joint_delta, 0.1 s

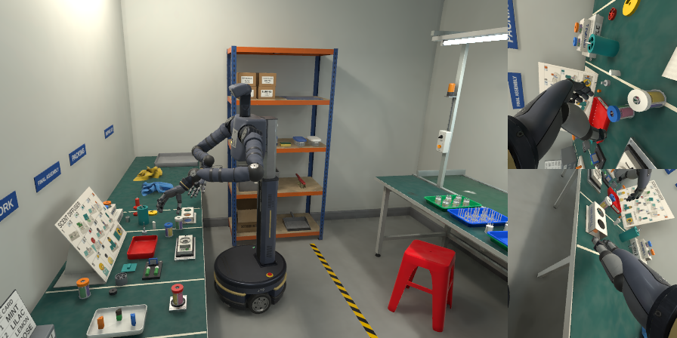R joints 51 20 -92 119 18 -73 41, 362 64 856, 15 -10 -98, 55 84 0, 28, tips 55 104 74, 27 143 97, 4 150 106, -18 145 97, -40 123 85. L joints 23 67 -33 102 35 -48 -4, 570 451 925, 28 50 -82, -87 49 0, 76, tips 15 -1 125, 21 -92 125, 4 -92 125, -13 -93 122, -27 -92 108. Torso joints 740. Base. Camera 630 2073 1620, -28 -92 -29, -96 29 2

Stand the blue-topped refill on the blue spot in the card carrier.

R500499500499500500500501t500500500i500500500m500503496r500500500l500500500 L493491497481491518497495t500497500i500506500m500504500r500504500l499505501 B500500500
